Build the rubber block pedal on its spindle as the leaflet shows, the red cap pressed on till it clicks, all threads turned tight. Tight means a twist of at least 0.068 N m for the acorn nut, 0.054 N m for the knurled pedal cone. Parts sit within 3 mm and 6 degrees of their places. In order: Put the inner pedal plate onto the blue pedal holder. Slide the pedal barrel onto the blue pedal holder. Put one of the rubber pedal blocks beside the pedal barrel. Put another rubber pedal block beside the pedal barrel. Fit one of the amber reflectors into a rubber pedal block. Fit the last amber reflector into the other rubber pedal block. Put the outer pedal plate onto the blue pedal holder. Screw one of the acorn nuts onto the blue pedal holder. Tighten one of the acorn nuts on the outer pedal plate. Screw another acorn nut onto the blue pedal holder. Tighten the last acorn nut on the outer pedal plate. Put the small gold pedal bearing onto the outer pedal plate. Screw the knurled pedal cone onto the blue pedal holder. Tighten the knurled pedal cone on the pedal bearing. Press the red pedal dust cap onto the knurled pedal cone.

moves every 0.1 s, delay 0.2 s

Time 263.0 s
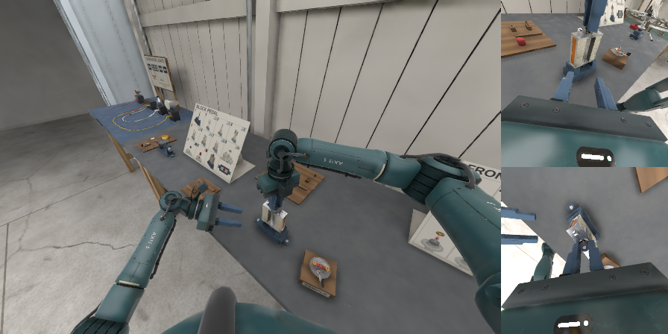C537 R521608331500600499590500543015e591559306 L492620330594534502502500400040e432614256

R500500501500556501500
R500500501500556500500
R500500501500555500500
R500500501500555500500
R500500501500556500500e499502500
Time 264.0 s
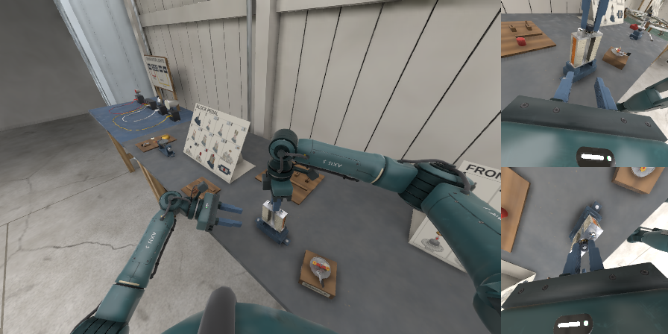C537 R521608331500600499503499400015e591562306 L492620330594534502502500400040e432614256

hold
R500500500500499500500
R500498500500492500500
R500496500500482500500
R500497500500465500500
R500499500500451500500
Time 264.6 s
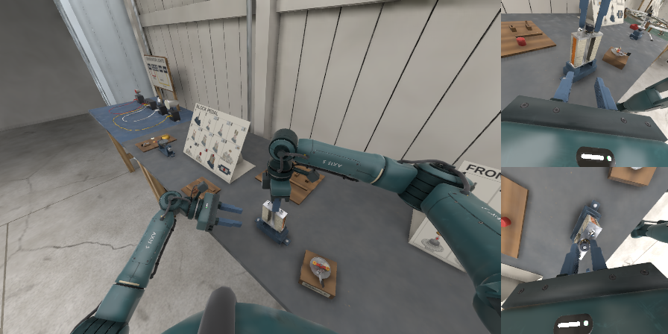C537 R521607331499600500499500400021e591562306 L492620330594534502502500400040e432614256

R500500500500445500500
R500500500500444500500
R500500500501444500500
R500500500501443500500
R500500500500443500500
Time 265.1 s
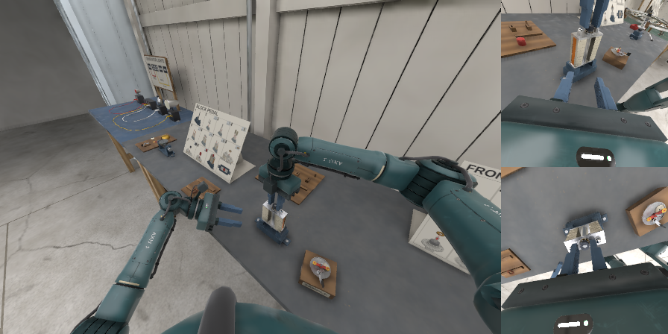C537 R521607331500600499574500433021e591560306 L492620330594534502502500400040e432614256

R500500500500443500500
R500500500500443500500
R500500500500443500500
R500500500500444500500
R500500500500443500500
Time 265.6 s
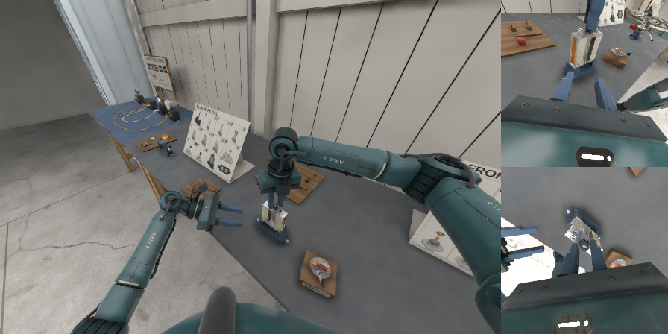C537 R521607331500600499595501530021e591558306 L492620330594534502502500400040e432614256

R500500500501443500500e500493501
R500500500501443500500
R500500500500443500500
R500500500500444500500
R500500500500444500500
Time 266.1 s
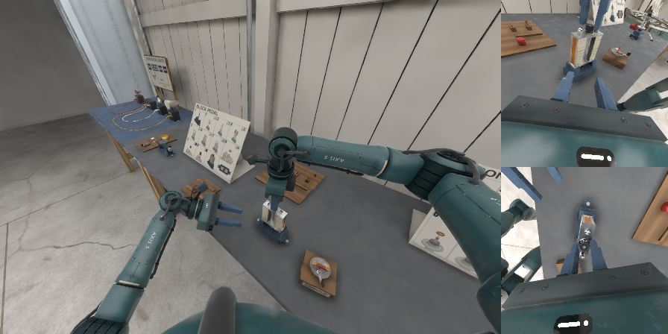C537 R521607331500600500523500597021e592556307 L492620330594534502502500400040e432614256

R500500500500443500500
R500500500500443500500
R500500500500443500500
R500500500500443500500
R500500500500443500500
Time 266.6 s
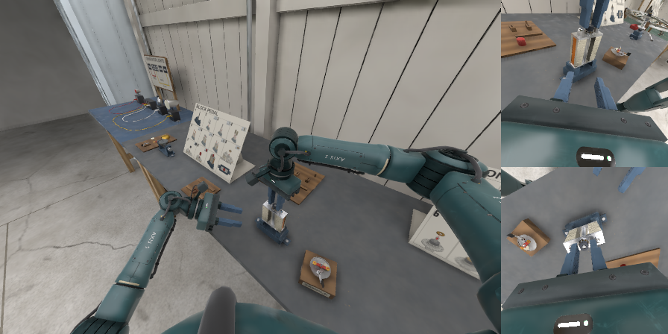C537 R521607331499600500428500570021e592555307 L492620330594534502502500400040e432614256

R500500500500444500500
R500500500500446500500
R500501500500458500500
R500503500500472500500
R500503500500487500500
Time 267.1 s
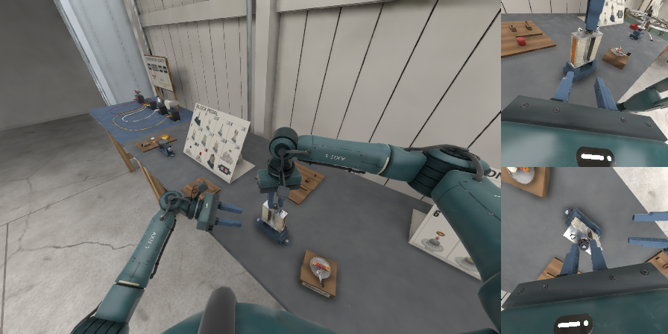C537 R521607331499600499403499475021e592554307 L492620330594534502502500400040e432614256

R500501500500496500500
hold
hold
R500500500500500500478
hold
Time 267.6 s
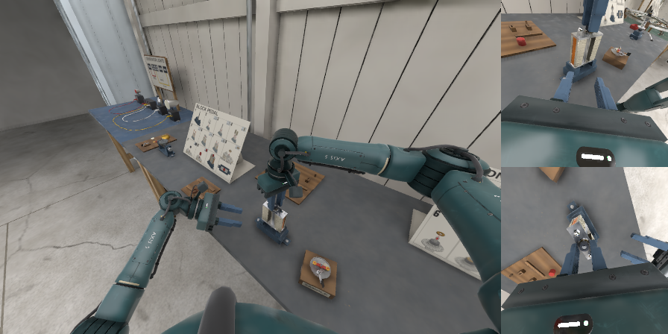C537 R521607331499600499413499451021e592554307 L492620330594534502502500400040e432614256

hold
R500500500
R500500500500508500500
R500500500500521500500
R500500500500535500500
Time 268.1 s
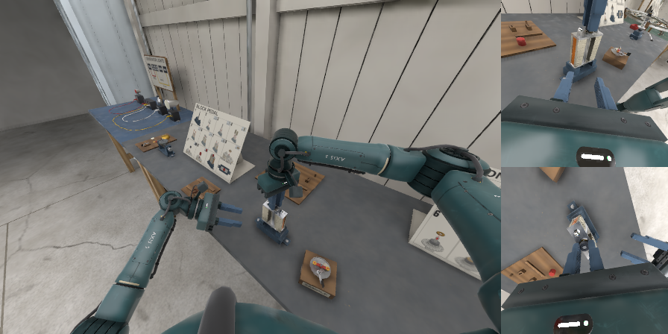C537 R521607331499600499412499452015e592554307 L492620330594534502502500400040e432614256

R500500500500546500500e500499500
R500500500500553500500
R500500500500555500500
R500500500500555500500
R500500500500556500500
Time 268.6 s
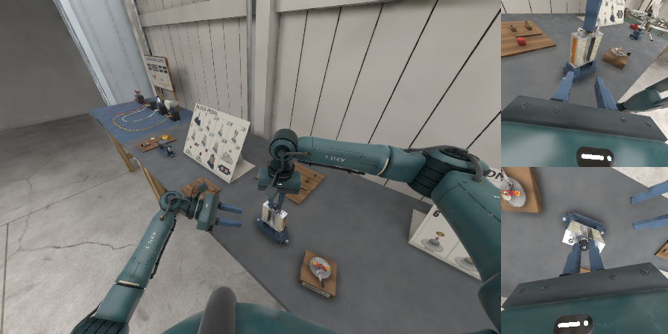C537 R521608331499600500401499515015e592554307 L492620330594534502502500400040e432614256

R499500500500556500500
R499500500499556500500
R499500500499556500500
R499500500500556500500e500501500
R499500500500556500500
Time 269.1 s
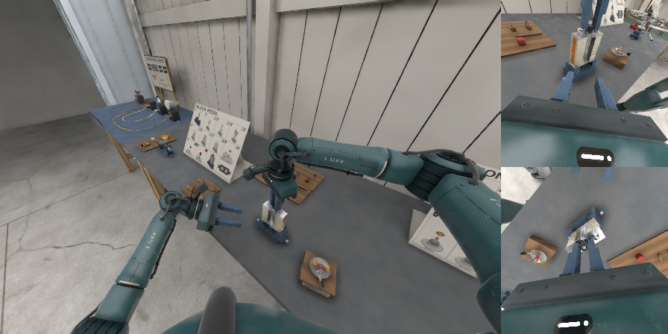C537 R521608331500600499470501596015e591556307 L492620330594534502502500400040e432614256

R499500500500555501500
R499500501500547500500
R499500501500533500500
R499500501500523500500
R499500501501519501500
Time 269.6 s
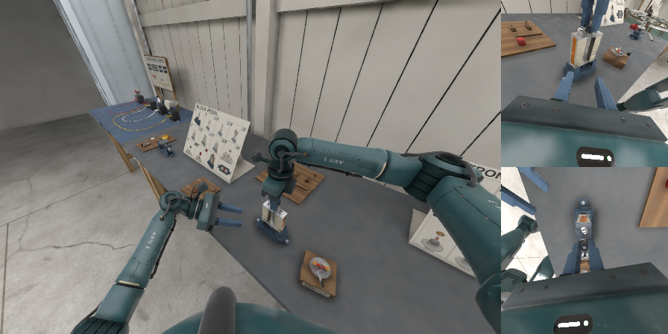C537 R521608331500600499559501581015e591558307 L492620330594534502502500400040e432614256

R499500501501518501500
R499500501500518500500
R499500501500526500500
R499500501500541500500e501499500
R499499501500552500500
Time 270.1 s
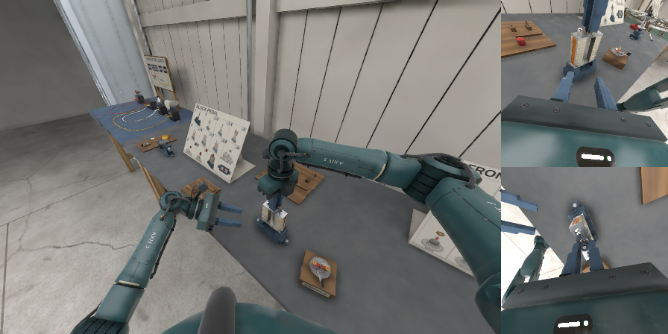C537 R521608331500600499584501555015e591559306 L492620330594534502502500400040e432614256

R499499501500556500500
R500499501500555500500
R500499501501556500500
R500499501501556500500
R500499501500556500500
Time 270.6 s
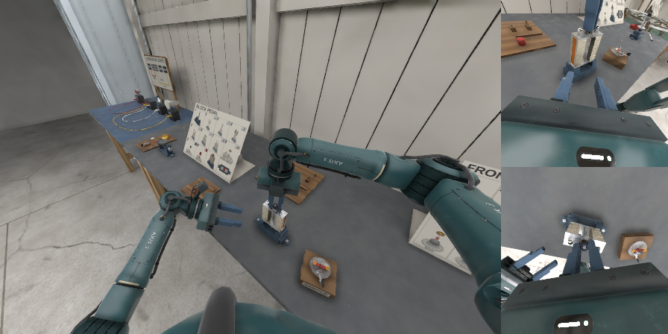C537 R521608331500600499597500474015e591559306 L492620330594534502502500400040e432614256

R500499501500556500500
R500499501500555500500
R500499501500548500500
R500499501500534500500
R500499501500519500510
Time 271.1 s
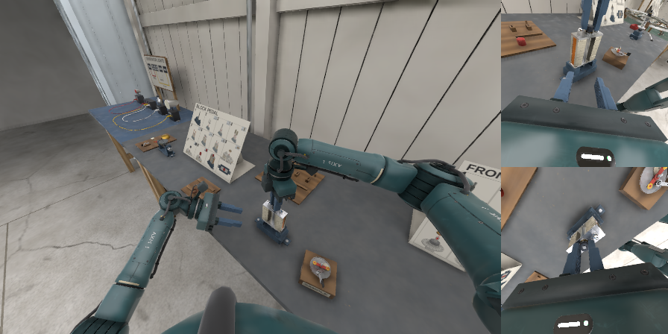C537 R521608331500600499520499402015e591562306 L492620330594534502502500400040e432614256

R500499500500508500506
hold
hold
R500499500500495500500
R500497500500487500500
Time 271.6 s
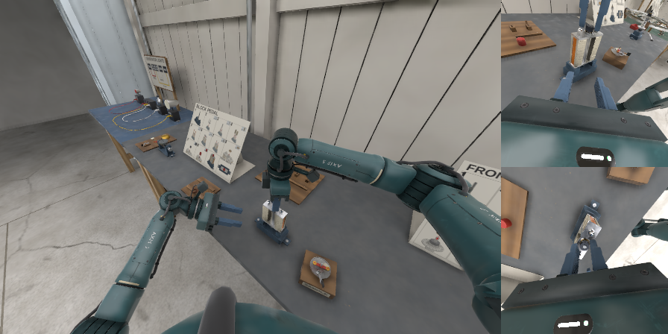C537 R521607331500600499495499400021e590563306 L492620330594534502502500400040e432614256

R500497500500474500500
R501499500500458500500e502491501
R501500500500447500500
R500499500500444500500
R499500500500444500500
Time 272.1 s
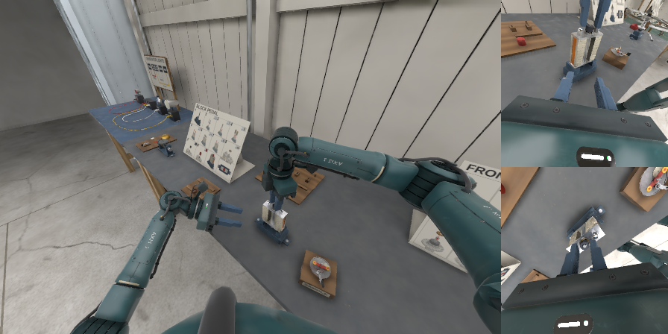C537 R521606331500600499541500409021e591561306 L492620330594534502502500400040e432614256

R500500500501443500500
R500500500501443500500
R500500500500443500500
R500500500500443500500
R500500500500443500500
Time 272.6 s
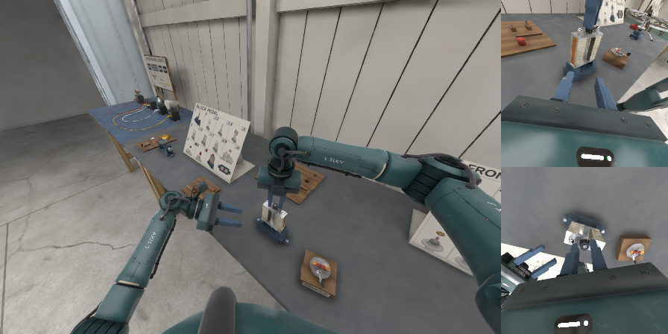C537 R521606331500600500599500489021e591559306 L492620330594534502502500400040e432614256

R500500500500443500500
R500500500500444500500
R500500500500444500500
R500500500500443500500
R500500500500443500500
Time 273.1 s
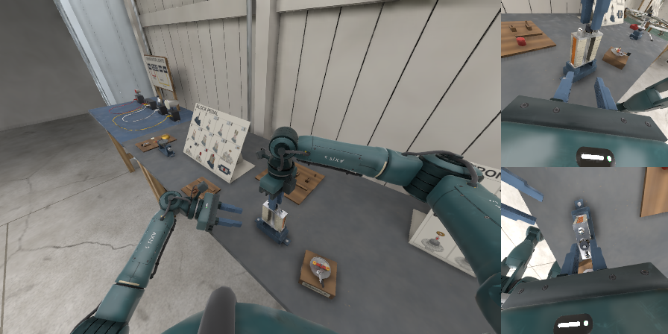C537 R521606331500600499561501580021e591557306 L492620330594534502502500400040e432614256

R500500500500443500500
R500500500500443500500
R500500500500443500500
R500500500500443500500
R500500500500443500500
